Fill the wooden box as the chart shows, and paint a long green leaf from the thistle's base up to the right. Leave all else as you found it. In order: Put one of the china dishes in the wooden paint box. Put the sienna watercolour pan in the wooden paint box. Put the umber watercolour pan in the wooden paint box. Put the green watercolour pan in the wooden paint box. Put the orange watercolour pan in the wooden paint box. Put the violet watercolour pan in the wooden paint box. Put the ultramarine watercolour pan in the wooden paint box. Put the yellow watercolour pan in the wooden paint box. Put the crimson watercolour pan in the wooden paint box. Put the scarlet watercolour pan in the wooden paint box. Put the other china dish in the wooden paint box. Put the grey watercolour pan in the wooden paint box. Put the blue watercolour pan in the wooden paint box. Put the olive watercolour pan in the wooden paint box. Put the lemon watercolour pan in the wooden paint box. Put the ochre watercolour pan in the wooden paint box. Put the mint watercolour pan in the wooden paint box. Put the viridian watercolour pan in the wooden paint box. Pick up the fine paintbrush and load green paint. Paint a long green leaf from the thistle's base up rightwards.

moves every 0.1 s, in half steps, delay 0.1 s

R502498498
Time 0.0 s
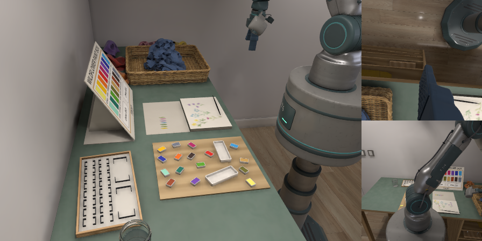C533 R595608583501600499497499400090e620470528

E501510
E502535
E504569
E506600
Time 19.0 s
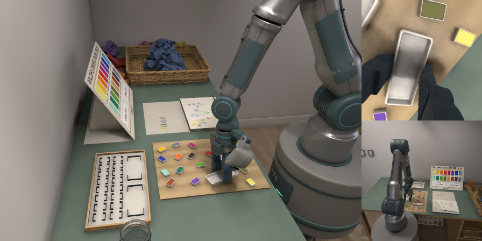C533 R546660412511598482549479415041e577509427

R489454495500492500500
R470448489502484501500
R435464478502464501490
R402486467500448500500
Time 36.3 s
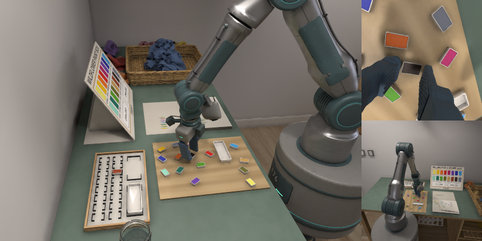C533 R520656445513597521552475582031e566515431

R510510505
R510516505
R505518503
R501514502
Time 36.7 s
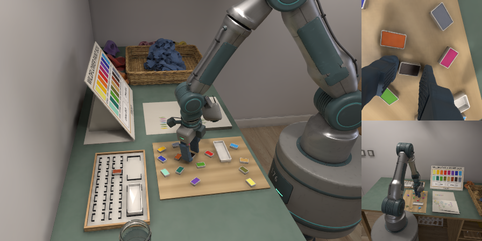C533 R521658445513597521552475582034e565516431

hold
hold
R503500500502500499491
hold
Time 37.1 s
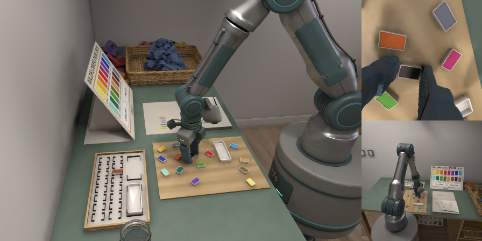C533 R521660446513597521552476582034e564517432

hold
hold
R503498500
R503486500
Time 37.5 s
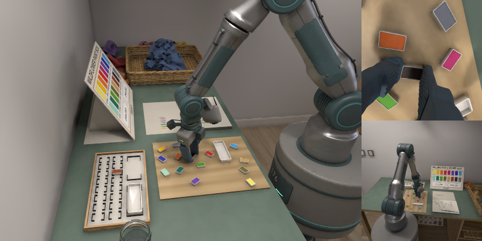C533 R521660446514597521552475582028e564518431

R499472498
R485458495500506503500
R467456489500516500500
R436472479500528500500
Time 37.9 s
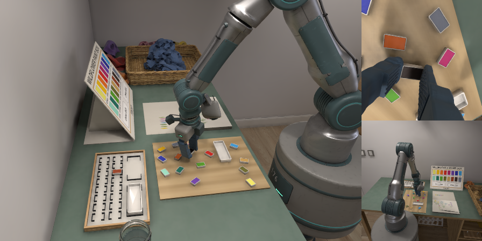C533 R519654445514597521555475580028e567515431

R407492470499536499500
R393500466499540501500
R391498467498542503500
R394498467498544503500
